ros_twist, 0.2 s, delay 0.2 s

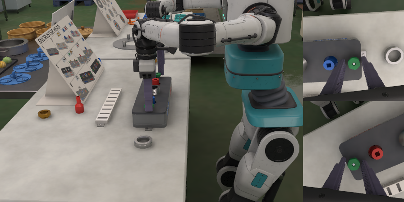R 403 -73 77, 0 0 -100, 56 83 0, 41. L 403 226 78, 1 0 -100, -9 100 0, 41. Base. Camera 249 1441 633, 11 -91 -41, -99 -10 -4

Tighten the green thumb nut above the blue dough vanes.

right_twist: {linear: {x: 0.000, y: -0.001, z: -0.001}, angular: {x: -0.01, y: 0.01, z: 2.16}}
right_gripper: {position: 0.041}
left_twist: {linear: {x: 0.002, y: -0.001, z: -0.001}, angular: {x: -0.01, y: 0.00, z: 2.16}}
left_gripper: {position: 0.041}
cmd_vel: {linear: {x: 0.000, y: 0.000}, angular: {z: 0.00}}
